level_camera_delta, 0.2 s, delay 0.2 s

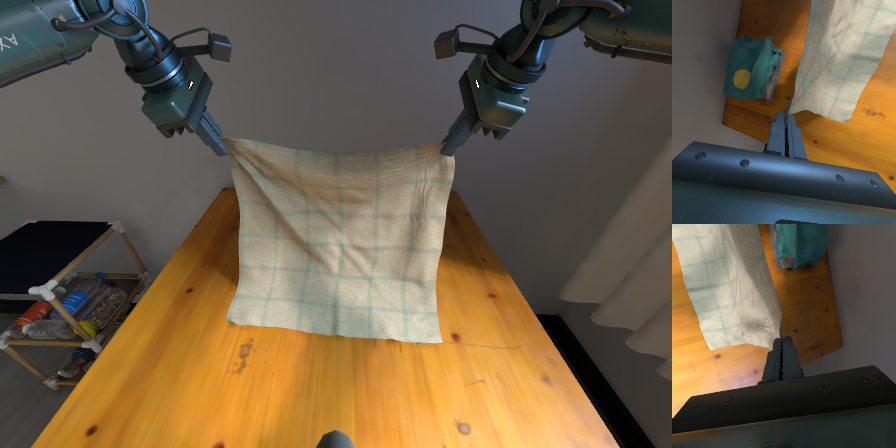R 187 167 447, -21 89 41, 8 -40 91, 2. L -195 171 458, 24 89 38, 1 39 -92, 2. Base. Head 0 36. Camera 1222, 0 59 81, 100 0 0

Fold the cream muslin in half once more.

R501529536501500500501 L502529537502499499501 B500500500 E500500
